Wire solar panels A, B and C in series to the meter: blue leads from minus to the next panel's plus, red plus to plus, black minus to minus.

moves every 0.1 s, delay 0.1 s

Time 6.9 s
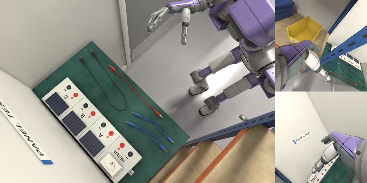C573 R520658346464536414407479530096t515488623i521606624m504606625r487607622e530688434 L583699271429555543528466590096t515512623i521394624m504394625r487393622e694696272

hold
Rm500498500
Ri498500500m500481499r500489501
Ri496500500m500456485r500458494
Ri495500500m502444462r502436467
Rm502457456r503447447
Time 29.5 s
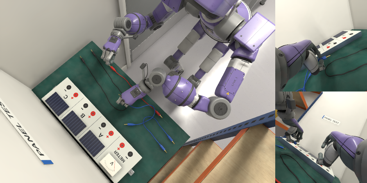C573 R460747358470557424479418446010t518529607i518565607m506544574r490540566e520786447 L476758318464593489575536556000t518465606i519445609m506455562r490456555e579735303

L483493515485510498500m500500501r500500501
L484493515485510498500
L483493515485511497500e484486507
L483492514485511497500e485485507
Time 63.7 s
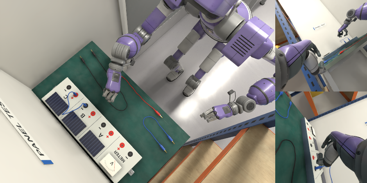C573 R460750319449576460514462409011t517528607i517565608m506543574r490540566e500769412 L572769299423557473554582518011t518471606i518434607m506457574r490460566e682749355

R533496481498509483500e500491484
R532498482499510483500e500490484
R533501481499510483500e501491485
R532505482499509484500e502492486
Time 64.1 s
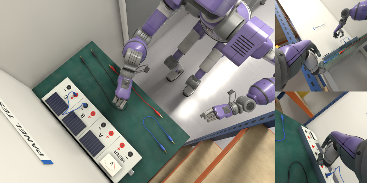C573 R475749311464586465490459409011t517528607i517565608m506543574r490540566e500766405 L572769299423557473554582518011t518471606i518434607m506457574r490460566e682749355

R532508482499510484500e503493487
R531508482498510484500e504493487
R531509482498510483500e504493487
R532509483498510483500e504493486
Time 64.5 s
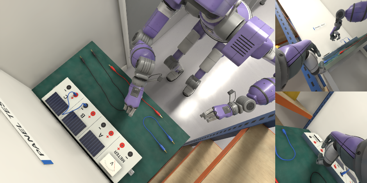C573 R490752303480592467468462413011t517528607i517565608m506543574r490540566e501762399 L572769299423557473554582518011t518471606i518434607m506457574r490460566e682749355

R532510483499509483500e505493486
R531510483499509484500e506492486
R531510483499510484500e507491486
R531510483499510484500e511495486
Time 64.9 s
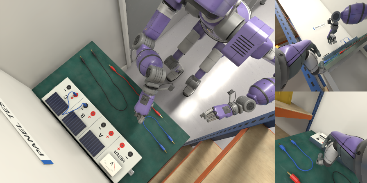C573 R504757295499594467447471420011t517528607i517565608m506543574r490540566e503759393 L572769299423557473554582518011t518471606i518434607m506457574r490460566e682749355

R532510483498509483500e513496485
R532510482498509483500e511494486
R531511483498510484500e509492487
R527514485499509485500e508493490
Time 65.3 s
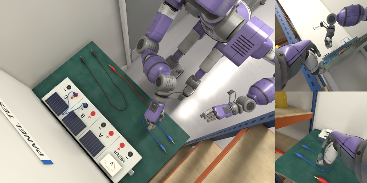C573 R519761287517591464430485430011t517528607i517565608m506543574r490540566e508756386 L572769299423557473554582518011t518471606i518434607m506457574r490460566e682749355

R519519488499507488500e505497494
R512522491499505491500e502500499
R506516495499503495500e499500500
R502508498500502497500e497498501
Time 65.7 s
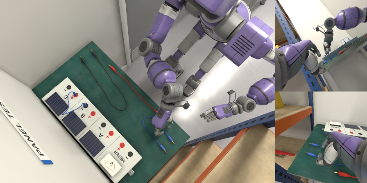C573 R528769281529587459421498438011t517528607i517565608m506543574r490540566e511755384 L572769299423557473554582518011t518471606i518434607m506457574r490460566e682749355

R500504500
hold
hold
hold
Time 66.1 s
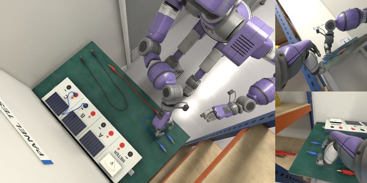C573 R529771281531586459420500440011t517528607i517565608m506543574r490540566e510754384 L572769299423557473554582518011t518471606i518434607m506457574r490460566e682749355

R503503496e498495497
R507507491e499490494
R510510486e503488490
R512512484e506488488
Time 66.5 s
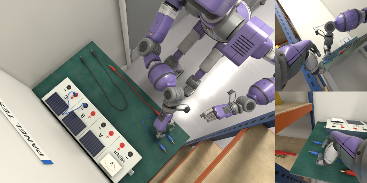C573 R531773278531586459420500440011t517528607i517565608m506543574r490540566e510752382 L572769299423557473554582518011t518471606i518434607m506457574r490460566e682749355

R509515488e504491491
R505515494e500493496
R501512498e498495499
R500507500e497497500
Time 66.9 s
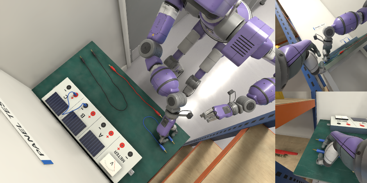C573 R534779274531586459420500440011t517528607i517565608m506543574r490540566e511748379 L572769299423557473554582518011t518471606i518434607m506457574r490460566e682749355

Re498498500
hold
hold
Rt500503500i500498500
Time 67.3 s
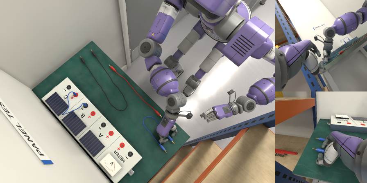C573 R534780274531586459420500440011t517528607i517565608m506543574r490540566e510747379 L572769299423557473554582518011t518471606i518434607m506457574r490460566e682749355

Rt500505500i500495501
hold
Ri501495500
Rt500502500i501494500
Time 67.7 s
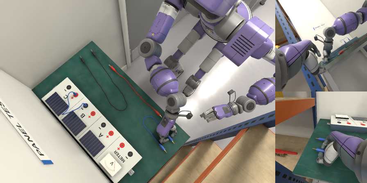C573 R534780274531586459420500440004t517533607i518561609m506543574r490540566e510747379 L572769299423557473554582518011t518471606i518434607m506457574r490460566e682749355

Ri501494500
Rt500502500i500497500
Rt500500499i500498498
R500501500t501503497i501496496m500500498r500501498
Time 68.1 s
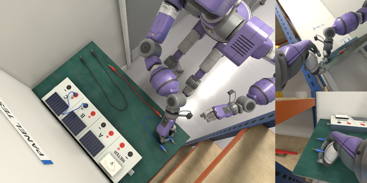C573 R534780274531586459420500440002t517533607i518557609m506543574r490540566e510747379 L572769299423557473554582518011t518471606i518434607m506457574r490460566e682749355

Rt501505496i501494496m500500497r500500497
Rm500500497
Rt500506497i501493497m500500497r500500497
Rt500506498m500500497r500500497
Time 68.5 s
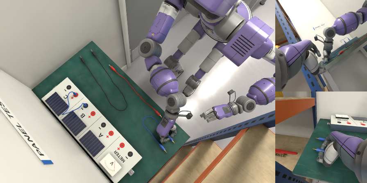C573 R534781274531586459420500440001t518534605i519556607m506543571r490540563e510747379 L572769299423557473554582518011t518471606i518434607m506457574r490460566e682749355

Rm500500497
Rt500507497m500500497r500501497
hold
Rm500500497r500501497
hold
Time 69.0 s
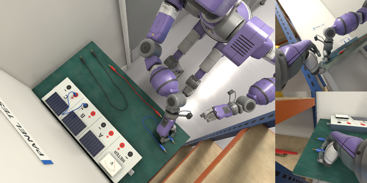C573 R534781274531586459420500440000t518535606i519556608m507544567r490541559e510747379 L572769299423557473554582518011t518471606i518434607m506457574r490460566e682749355

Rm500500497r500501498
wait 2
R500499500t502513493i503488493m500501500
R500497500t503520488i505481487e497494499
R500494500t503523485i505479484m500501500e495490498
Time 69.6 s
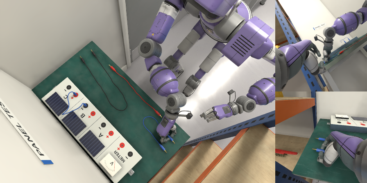C573 R534781274531586459420500440000t518535606i519556608m507544564r490542556e510747379 L572769299423557473554582518011t518471606i518434607m506457574r490460566e682749355

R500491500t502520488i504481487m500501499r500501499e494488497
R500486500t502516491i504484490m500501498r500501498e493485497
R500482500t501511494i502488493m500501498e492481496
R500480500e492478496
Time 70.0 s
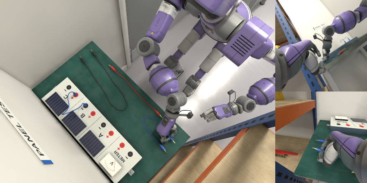C573 R534777274531586459420500440000t518535606i519556608m507545563r490543556e508742378 L572769299423557473554582518011t518471606i518434607m506457574r490460566e682749355

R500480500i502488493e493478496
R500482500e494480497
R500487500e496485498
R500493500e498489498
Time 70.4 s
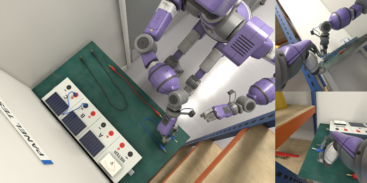C573 R534768274531586459420500440001t517535606i520556608m507546562r490543555e505733376 L572769299423557473554582518011t518471606i518434607m506457574r490460566e682749355

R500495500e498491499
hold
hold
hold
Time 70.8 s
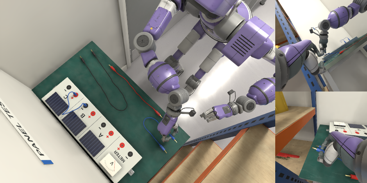C573 R534766274531586459420500440001t517535606i519556608m507546562r490543555e504729376 L572769299423557473554582518011t518471606i518434607m506457574r490460566e682749355

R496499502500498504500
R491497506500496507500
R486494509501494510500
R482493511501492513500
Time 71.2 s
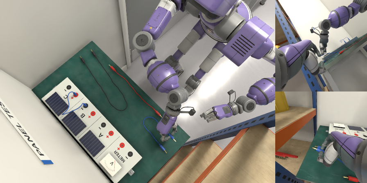C573 R532765275528587460422496438001t517535606i519556608m507546562r490543555e502728377 L572769299423557473554582518011t518471606i518434607m506457574r490460566e682749355

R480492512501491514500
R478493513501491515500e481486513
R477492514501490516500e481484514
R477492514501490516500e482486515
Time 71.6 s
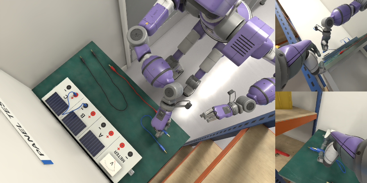C573 R523762281513592464433482428001t517535606i519556608m507546562r490543555e495724382 L572769299423557473554582518011t518471606i518434607m506457574r490460566e682749355

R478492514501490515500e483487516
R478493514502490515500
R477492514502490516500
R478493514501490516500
